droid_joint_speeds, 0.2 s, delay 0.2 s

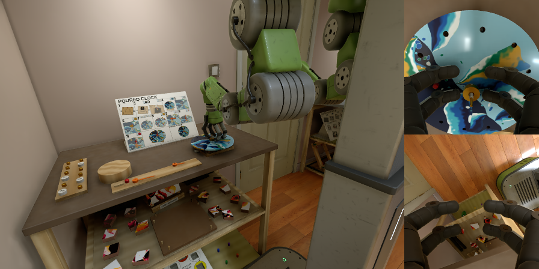R joints 37 -36 93 54 124 144 -63, 369 -416 925, 0 0 -100, -86 51 0, 30, tips 18 -23 131, 18 23 131, -18 23 131, -18 -23 131. L joints -17 -25 86 43 49 -127 68, 464 66 880, 1 -6 -100, -100 -9 0, 31, tips 18 24 131, 18 -23 130, -18 -23 130, -18 23 131. Torso joints 714. Base. Camera -230 537 1211, 81 -47 -34, -51 -86 -5

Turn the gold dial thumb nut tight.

[0.00, 0.00, 0.00, 0.00, 0.00, 0.00, 0.00, 0.76, 0.000, 0.000, 0.000, 0.000, 0.000, 0.000, 0.000, 0.000, 0.000, 0.000, 0.000, 0.000, 0.00, -0.04, 0.25, -0.34, -0.28, 0.26, 1.80, 0.76, 0.000, 0.000, 0.000, 0.000, 0.000, 0.000, 0.000, 0.000, 0.000, 0.000, 0.000, 0.000, 0.000, 0.000, 0.000, 0.00]
